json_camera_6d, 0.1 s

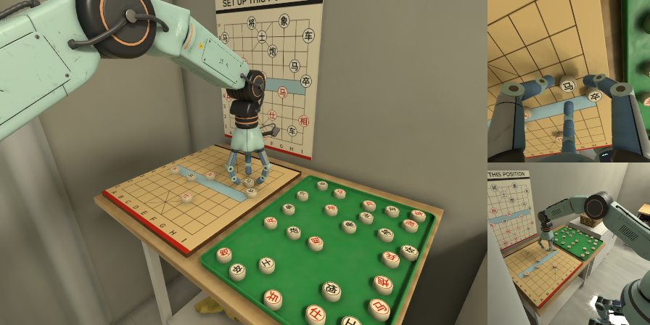R 13 39 777, 4 90 43, -1 44 -90, 52, tips 0 -34 146, 29 17 147, -30 17 147. Base. Camera 413, -4 -90 -43
{"arm": {"position": [0.013, 0.039, 0.777], "rotation": [0.999, -0.026, -0.027, -0.013, 0.435, -0.900], "gripper": 0.052, "thumb": [0.000, -0.034, 0.146], "index": [0.029, 0.017, 0.147], "middle": [-0.030, 0.017, 0.147]}, "base": [0.000, 0.000, 0.000]}

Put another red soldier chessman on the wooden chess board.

{"arm": {"position": [0.017, 0.036, 0.761], "rotation": [0.999, -0.037, -0.003, 0.013, 0.434, -0.901], "gripper": 0.053, "thumb": [0.000, -0.034, 0.146], "index": [0.031, 0.018, 0.146], "middle": [-0.031, 0.018, 0.147]}, "base": [0.000, 0.000, 0.000]}
